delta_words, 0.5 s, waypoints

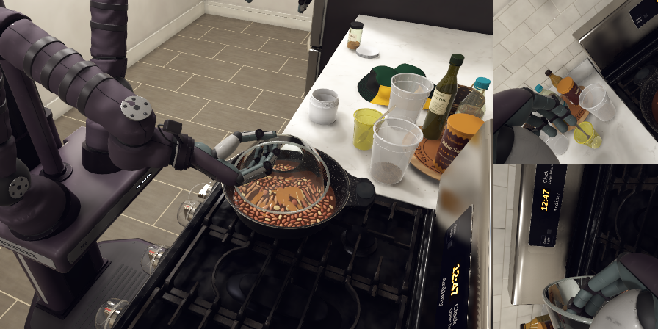R 45 467 620, 83 -15 54, 49 66 -57, 0, tips 20 37 139, 21 52 141, 5 47 138, -11 44 134, -27 47 120. L 68 354 1012, 0 100 0, -91 0 41, 114, tips 15 24 137, 21 -109 141, 4 -109 140, -13 -110 136, -28 -111 118. Camera 760, 0 65 76, 100 0 0

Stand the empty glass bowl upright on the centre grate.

R left 9 down 14 near 50 tipnear 25 ccw 7 tipright 3 open 1t499524489i499487495m500491495r500500500 L right 0 tipaway 0
